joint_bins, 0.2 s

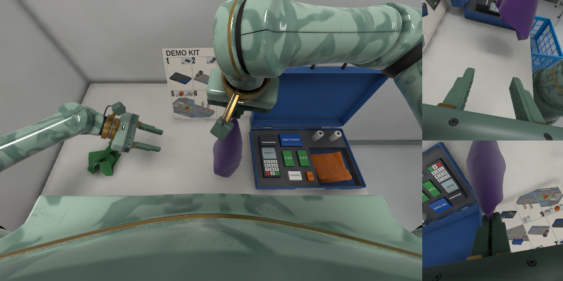R joints 87 20 -79 130 131 -138 -9, 324 -56 363, 26 -5 -97, 20 98 0, 2. L joints 27 63 -53 110 126 -56 -61, 342 175 190, 0 -81 -58, -100 0 0, 51. Torso joints 455. Base. Head 0 63. Camera 95 0 672, 45 0 -89, 0 -100 0

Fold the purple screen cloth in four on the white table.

122 133 135 134 121 129 95 10 128 128 128 129 128 128 129 118 127 128 128 128 128 128
